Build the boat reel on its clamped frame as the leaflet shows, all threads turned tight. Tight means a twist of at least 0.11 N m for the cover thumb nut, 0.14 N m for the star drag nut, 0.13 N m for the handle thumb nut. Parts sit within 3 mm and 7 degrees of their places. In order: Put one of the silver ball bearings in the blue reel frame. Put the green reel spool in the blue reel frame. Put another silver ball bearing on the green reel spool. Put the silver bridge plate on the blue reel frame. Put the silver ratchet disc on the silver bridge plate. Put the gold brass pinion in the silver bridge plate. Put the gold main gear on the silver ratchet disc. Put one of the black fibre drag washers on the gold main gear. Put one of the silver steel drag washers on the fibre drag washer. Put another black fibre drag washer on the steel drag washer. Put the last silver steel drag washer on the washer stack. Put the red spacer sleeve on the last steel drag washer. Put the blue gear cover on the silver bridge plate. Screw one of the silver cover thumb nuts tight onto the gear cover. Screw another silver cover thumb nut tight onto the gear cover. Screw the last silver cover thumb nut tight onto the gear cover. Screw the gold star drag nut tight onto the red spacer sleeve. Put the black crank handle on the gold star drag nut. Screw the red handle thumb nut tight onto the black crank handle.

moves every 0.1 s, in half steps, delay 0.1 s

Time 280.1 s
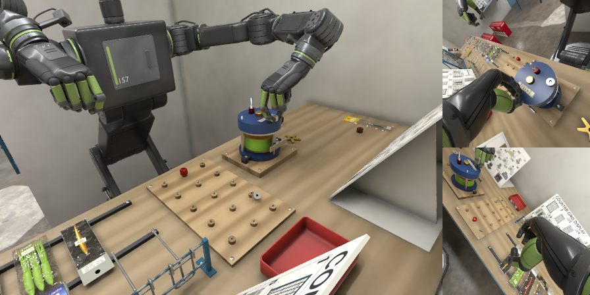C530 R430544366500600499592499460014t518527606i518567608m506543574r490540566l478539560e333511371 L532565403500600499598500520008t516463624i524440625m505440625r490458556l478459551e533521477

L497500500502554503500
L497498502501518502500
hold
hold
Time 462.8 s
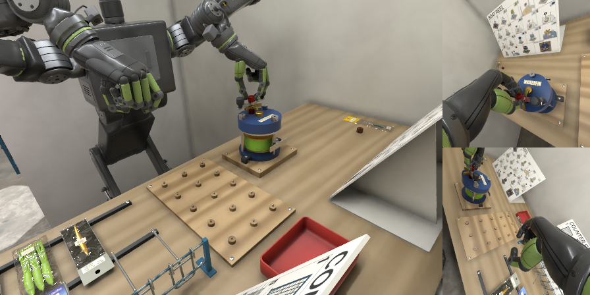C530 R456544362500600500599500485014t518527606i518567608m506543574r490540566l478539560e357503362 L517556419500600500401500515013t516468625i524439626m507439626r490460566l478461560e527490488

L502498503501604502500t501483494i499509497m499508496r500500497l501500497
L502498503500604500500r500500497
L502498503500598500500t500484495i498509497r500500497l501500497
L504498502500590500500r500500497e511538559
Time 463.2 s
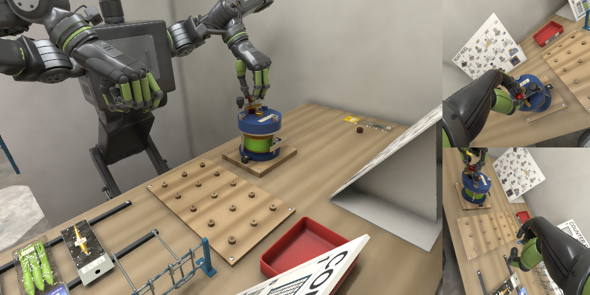C530 R456544362500600500599500484014t518527606i518567608m506543574r490540566l478539560e357503362 L517556419500600501437499578011t516466624i524440625m506441625r490460562l479461557e534499507

L504498502500586503500r500500497l500500498
L504498502500584503500t499484495r500499497l500500498
L504500502500582500500
L503500500500584500500r500499498l500499498
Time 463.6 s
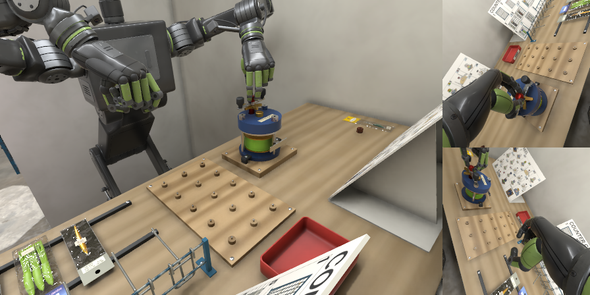C530 R456544362500600500599500484014t518527606i518567608m506543574r490540566l478539560e357503362 L517556419500600501498499600011t517466624i524440625m505441625r490460559l479461554e536506516

L503500500501586502500
L503500500501590502500
L503500500501598502500t498485495i498510497m501506498r499499499l500499499
L502502499502606503500
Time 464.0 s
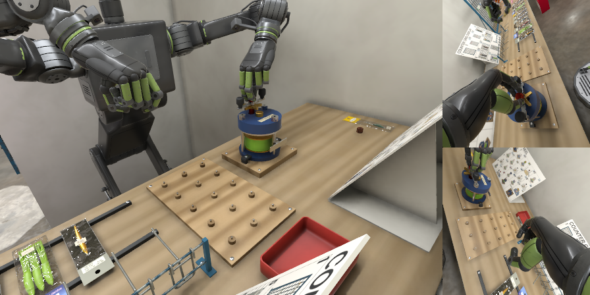C530 R456544362500600500599500484014t518527606i518567608m506543574r490540566l478539560e357503362 L518555418501600500559500581011t517466624i524440626m505441625r490459557l479460552e538513510

L499502498502608503500e493512399
L499500498501608502500m499508497r500498499l500499499
L497500500503608500500
L497500500503588500500e475496414
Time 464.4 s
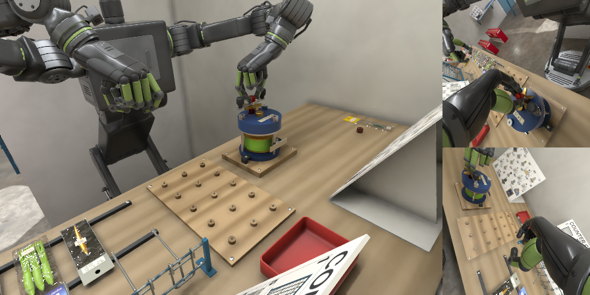C530 R456544362500600500599500485014t518527606i518567608m506543574r490540566l478539560e357503362 L518555418500600499599500514011t516466624i524439626m507440626r490458556l478459551e537517491

L497500500503546500500
hold
hold
hold
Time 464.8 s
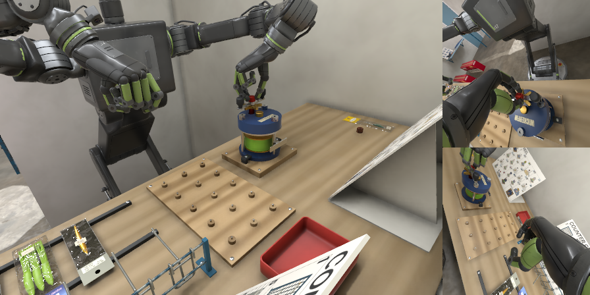C530 R456544362500600500599500485014t518527606i518567608m506543574r490540566l478539560e357503362 L518555418500600499597500475011t516466624i524440626m506441625r490457556l478458551e534516480

L498500501502492499500t499492497i499506498m500504498
L498500501502478499500t500499500i500501500m500501500
L500494500500442500500t500502500i500498500m500498500
L501488502500408500500t500504500i500496500m500496500e520494579
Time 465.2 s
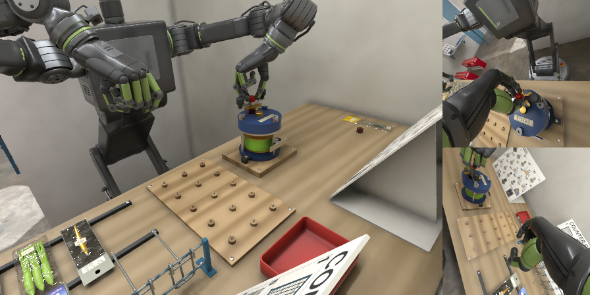C530 R456544362500600500599500484014t518527606i518567608m506543574r490540566l478539560e357503362 L518555418500600500598500481012t516467624i524440626m506440625r490457556l478458551e534516482

L501484504500392500500i499496500m500496500e518490600
L499486506499390498500e511486601
L499490506497392500500i500499500r500501501l500500501e504484594
L498494504498394501500r500502504l501502504e496476580
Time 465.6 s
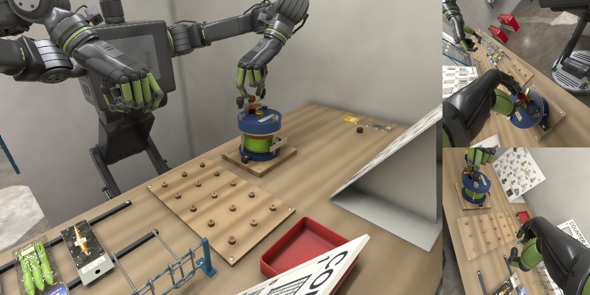C530 R456544362500600500599500484014t518527606i518567608m506543574r490540566l478539560e357503362 L518553418501600500585499553020t516470624i524435626m506436626r490457556l478458551e538514501

L497496502498404501500i500501499l500501503
L497496502497412500500t499500500r500502506l500501504e487464544
L498496501499416498500r500500504
L497496502500418500500r500500504
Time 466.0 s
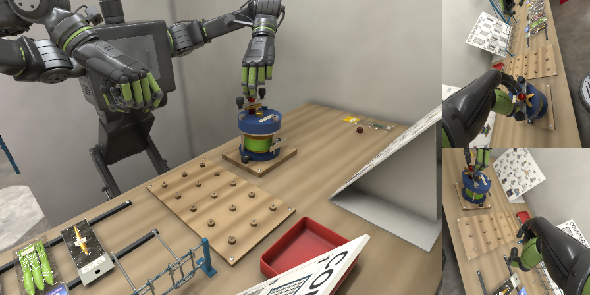C530 R456544362500600500599500484014t518527606i518567608m506543574r490540566l478539560e357503362 L518553418500600500528500596020t516471624i524436625m506436626r490459560l478460554e536508515

L497496502498416501500r500500502l501500502
L497496502497414500500r500500502e486456478
L496496501499410498500r500500502e494472455
L497498500500406500500l500500501
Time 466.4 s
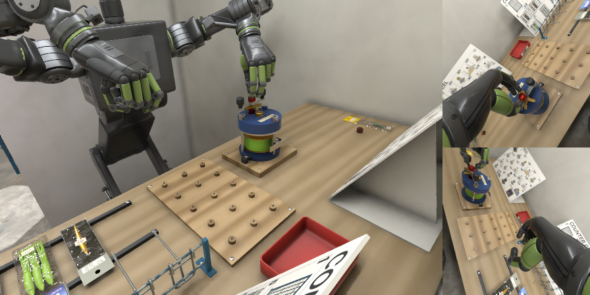C530 R456544362500600500599500485014t518527606i518567608m506543574r490540566l478539560e357503362 L518553419500600500466500594020t515471624i524436625m506436626r490459564l478460557e534500514

L497502500500398500500r500501501l500500501
L497506500499392498500
L494510499500388500500l500501501e462458389
L494512502500394500500e458466397
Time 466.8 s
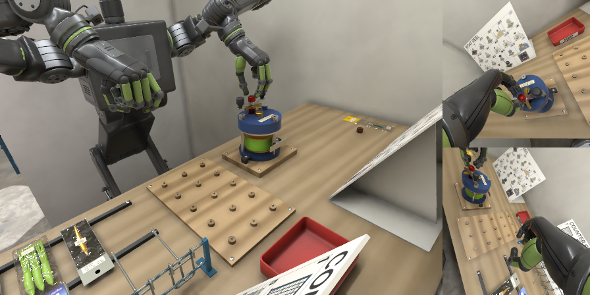C530 R456544362500600500599500484014t518527606i518567608m506543574r490540566l478539560e357503362 L517554419500600499411500546020t515471624i524436625m506436626r490460566l478460558e531494498

L497506502502434499500
Ll501500501
hold
hold
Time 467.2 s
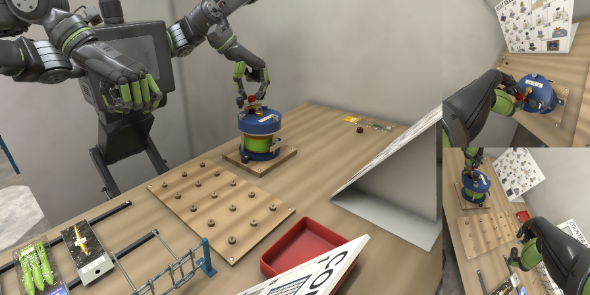C530 R456544362500600500599500484014t518527606i518567608m506543574r490540566l478539560e357503362 L517556418500600500400500497020t515471624i524436625m506436626r490460566l478461559e525489484

hold
L498498501
L498498501500502500500t500495500i500504500m500506499
L498498501500508500500
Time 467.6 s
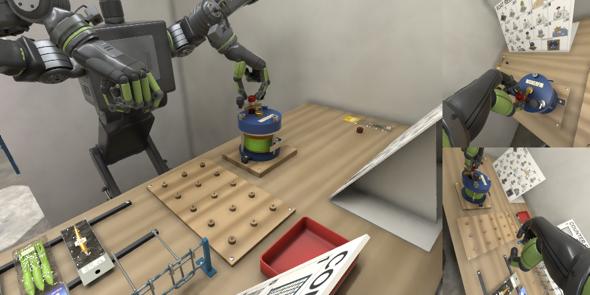C530 R456544362500600500599500485014t518527606i518567608m506543574r490540566l478539560e357503362 L517556419500600500400500497020t515471624i524436625m506436626r490460566l479461560e525489484

L500498503500518500500i500504500
L498498504500528500500t500501500m501499500
L500498503500550500500t501494498m500503498l500500499
L501498502500582500500t501488496i499505498m500506497r500500497l500500497e528520576
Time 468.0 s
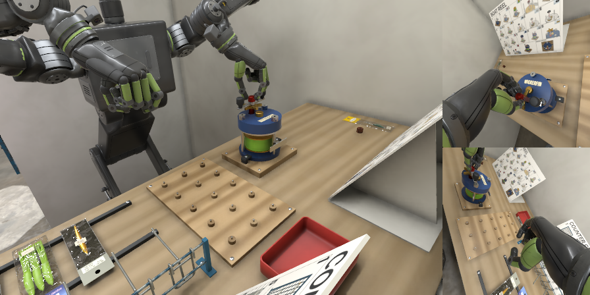C530 R456544362500600500599500485014t518527606i518567608m506543574r490540566l478539560e357503362 L517556419500600500401500510014t515468625i524439626m506439626r490460566l479461560e527490487

L502498503500600500500
L504498505500606500500r500500497l501500497
L502498503500602500500t500488496i499505498r500500497l501499498e523548590
L504498502500594500500t499486496i499506498m500506498l501499498
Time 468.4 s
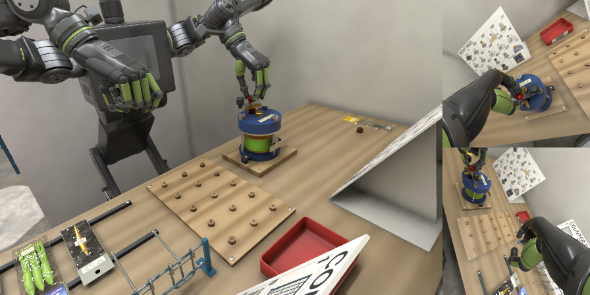C530 R456544362500600500599500485014t518527606i518567608m506543574r490540566l478539560e357503362 L517556419500600501430499571012t516466624i524439625m506440625r490460563l479461557e533497505

L504498502500588500500t499485495i499508498m500507498r500500497l500500498
L504498502501586502500r500500497l500500498
L503500500501582502500l500500498
L503500500500582503500r500499498l500499498
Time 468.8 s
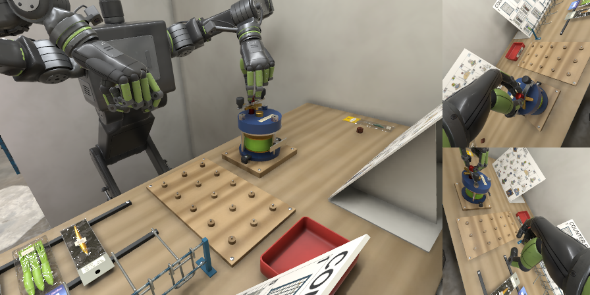C530 R456544362500600500599500484014t518527606i518567608m506543574r490540566l478539560e357503362 L517556419501600501491499600011t516466624i524439625m506440625r490460560l479460554e536506516

L503500500500584503500
L502502499501588502500
L502502499501594502500r500499499l500499499
L500502500501604502500
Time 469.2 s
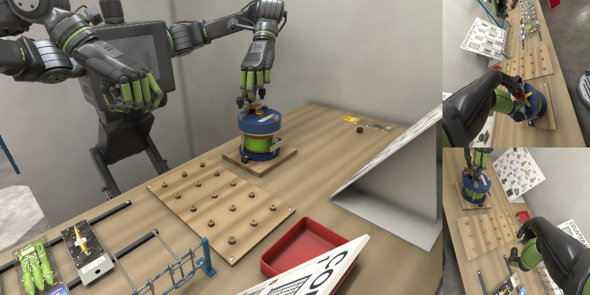C530 R456544362500600500599500484014t518527606i518567608m506543574r490540566l478539560e357503362 L518555418501600500551500586011t517466624i524439625m506440625r490460558l479459552e538513512

L499502498503608500500e497510404
L499502498504610502500t498486495r499499499
L497500500504608502500
L496500501503602500500e475504402
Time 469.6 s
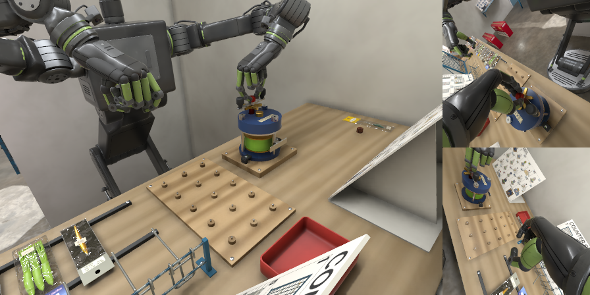C530 R456544362500600500599500485014t518527606i518567608m506543574r490540566l478539560e357503362 L518555418501600499597500524011t517465624i525439625m506440625r490459557l478458551e537516493

L496500501503568500500
L496500501503526500500
hold
hold
